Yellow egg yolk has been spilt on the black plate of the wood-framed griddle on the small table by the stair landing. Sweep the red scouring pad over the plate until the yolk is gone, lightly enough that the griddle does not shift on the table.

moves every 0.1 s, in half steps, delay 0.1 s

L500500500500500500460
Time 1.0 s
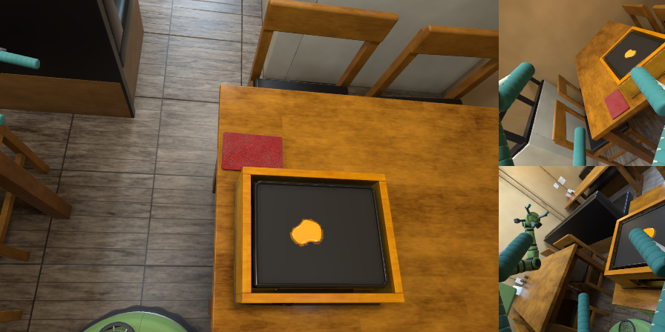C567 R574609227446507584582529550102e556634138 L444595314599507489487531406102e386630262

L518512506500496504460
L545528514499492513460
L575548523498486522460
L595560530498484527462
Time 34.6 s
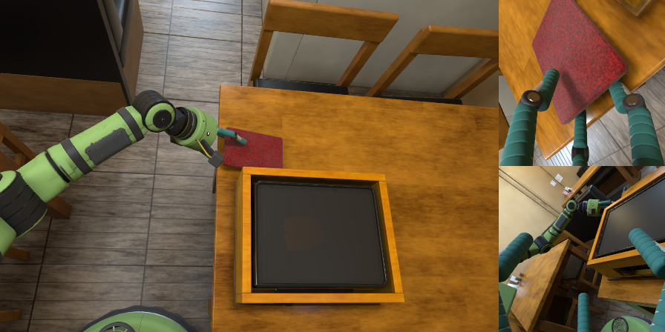C567 R574629227446507584582529550102e556654138 L515687338568573508469538413056e425642286

L444478500
L444450501
L452418500e443464513
L463398500e451454518
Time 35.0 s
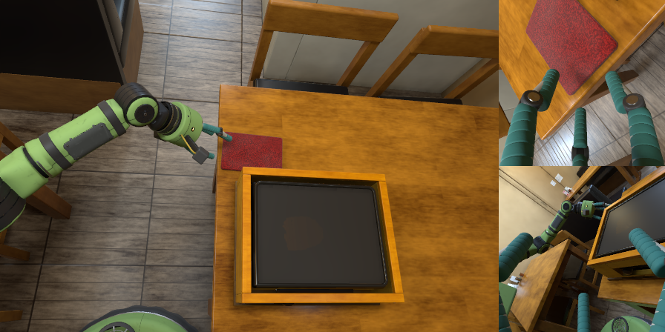C567 R574629227446507584582529550102e556654138 L505680338566574508469537413056e416640286

L474394500
L482406499
L489436500
hold
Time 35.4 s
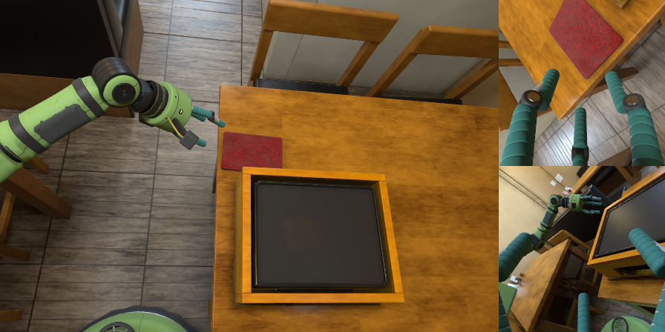C567 R574629227446507584582529550102e556654138 L502666338566574508469537413056e412634289

hold
L500498500
hold
hold
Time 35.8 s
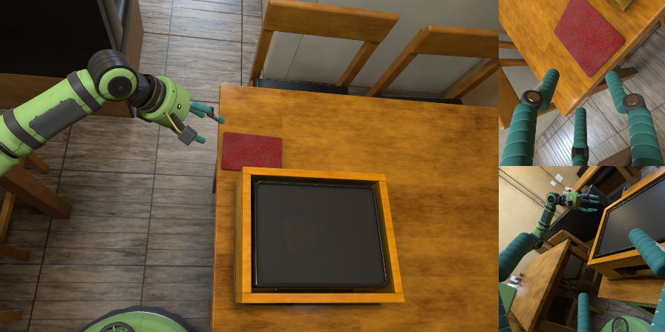C567 R574629227446507584582529550102e556654138 L502663338566574507469537413056e411633289

hold
hold
hold
hold
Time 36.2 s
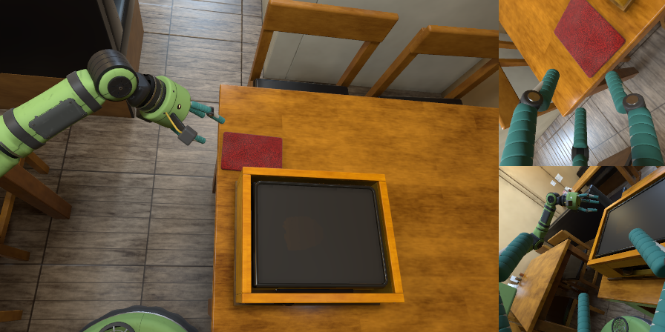C567 R574629227446507584582529550102e556654138 L502663338566574507469537413056e411633289

hold
hold
hold
hold
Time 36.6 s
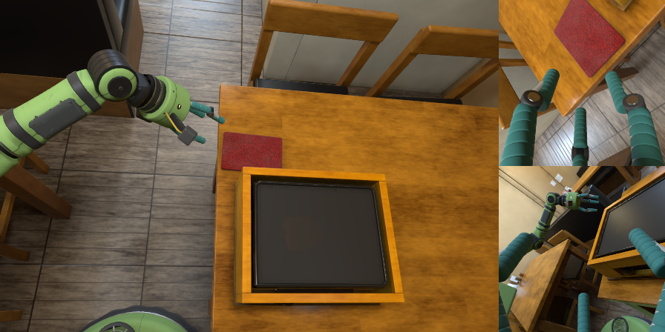C567 R574629227446507584582529550102e556654138 L502663338566574507469537413056e411633289

hold
hold
hold
hold
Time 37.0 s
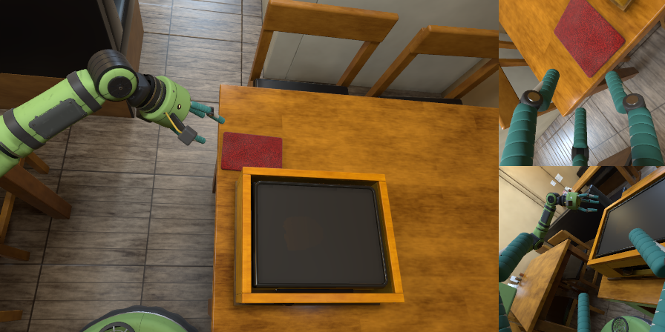C567 R574629227446507584582529550102e556654138 L502663338566574507468537413056e411633289

done
